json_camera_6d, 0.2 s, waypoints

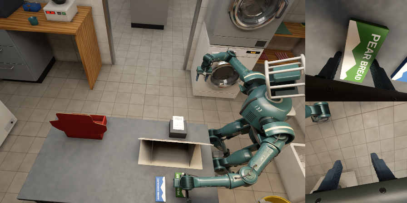R 398 -179 1522, -4 64 76, -100 -6 0, 60. L 169 500 1132, -4 42 91, -100 -5 -2, 60. Base. Camera 1194, 4 -64 -76
{"right": {"position": [0.398, -0.179, 1.522], "rotation": [-0.046, 0.762, -0.646, -0.998, -0.064, -0.005], "gripper": 0.060}, "left": {"position": [0.169, 0.500, 1.132], "rotation": [-0.040, 0.905, -0.424, -0.999, -0.052, -0.016], "gripper": 0.060}, "base": [0.000, 0.000, 0.000]}

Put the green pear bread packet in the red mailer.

{"right": {"position": [0.397, -0.180, 1.522], "rotation": [-0.046, 0.762, -0.646, -0.998, -0.064, -0.004], "gripper": 0.060}, "left": {"position": [0.168, 0.500, 1.132], "rotation": [-0.038, 0.904, -0.426, -0.999, -0.050, -0.016], "gripper": 0.041}, "base": [0.000, 0.000, 0.000]}
